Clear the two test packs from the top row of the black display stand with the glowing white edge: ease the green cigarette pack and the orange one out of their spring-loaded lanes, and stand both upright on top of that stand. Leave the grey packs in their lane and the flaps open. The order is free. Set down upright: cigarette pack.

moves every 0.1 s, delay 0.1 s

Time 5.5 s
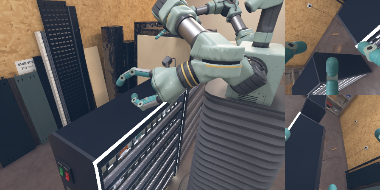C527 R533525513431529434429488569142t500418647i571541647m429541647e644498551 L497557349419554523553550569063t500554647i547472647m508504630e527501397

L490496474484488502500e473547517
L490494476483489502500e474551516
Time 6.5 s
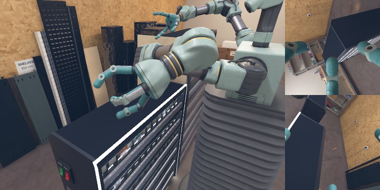C527 R533524513431529434429488569142t500418647i571541647m429541647e644498551 L485550335414548479537584540063t500554647i547472647m508504630e510544407

L476497524476510500500e501575499
L475503529476512499500e505577497
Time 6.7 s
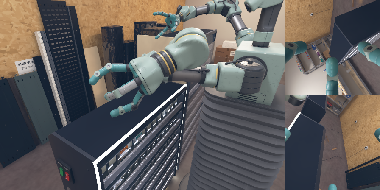C527 R532525513431529434429488569142t500418647i571541647m429541647e644497551 L481549338413544476538589527063t500554647i547472647m508504630e509555407

L477506529473514499500e510577487
L483502513466515500500e512574468
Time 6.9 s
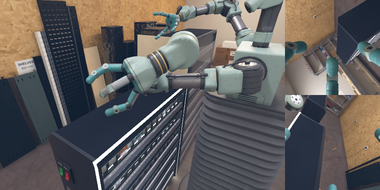C527 R533525513431529434429488569142t500418647i571541647m429541647e644498551 L476550344412541476540591508063t500554647i547472647m508504630e510572406

L494491489456515502500e514566441
L504477471447515503500e517555419
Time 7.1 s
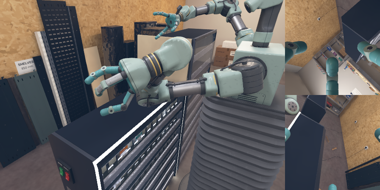C527 R532524513431529434429488569142t500418647i571541647m429541647e644497551 L474550345410537476540591492063t500554647i547472647m508504630e511578404

L511466468441515503500e522543406
L513464477442514500500e528533403
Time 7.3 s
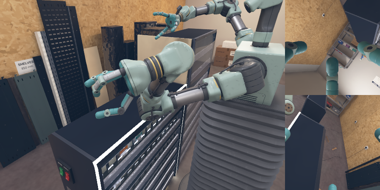C527 R532525513431529434429488569142t500418647i571541647m429541647e644497551 L474546340408528473537585462063t500554647i547472647m508504630e513587392

L511473489451511496500e534526407
L505485500463507492500e538517414
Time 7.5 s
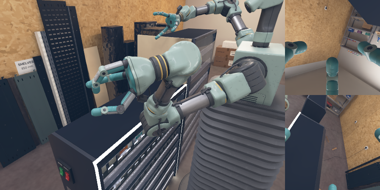C527 R533524512431529434429488569142t500418647i571541647m429541647e644498551 L476541336406519472533568435063t500554647i547472647m508504630e516593377

L501496507471504489500e539508421
L497504512476503487500e539499428
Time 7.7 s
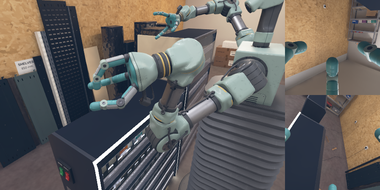C527 R533524512431529434429488569142t500418647i571541647m429541647e644498551 L476538336406518471534548419063t500554647i547472647m508504630e525597356

L495510516477503485500e537490433
L493515518479504484500e536480438
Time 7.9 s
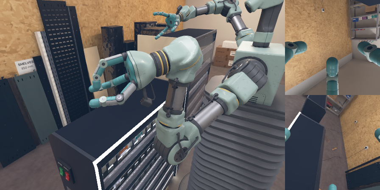C527 R532525513431529434429488569142t500418647i571541647m429541647e644498551 L475540338407520470535538415063t500554647i547472647m508504630e528597350

L493521520480503483500e533473444
L493528519483502482500e529467452
